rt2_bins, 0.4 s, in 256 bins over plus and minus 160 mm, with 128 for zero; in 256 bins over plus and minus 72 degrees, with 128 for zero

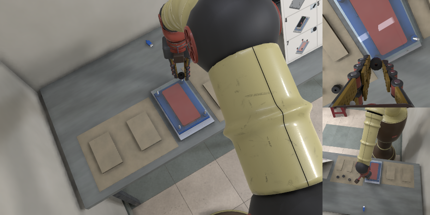R 554 -441 87, -1 0 -100, 82 58 0, 24. Base. Camera 236 -27 900, 33 -29 -90, -82 -55 -13

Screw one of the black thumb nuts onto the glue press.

0 129 126 119 128 128 128 227 128 128 128
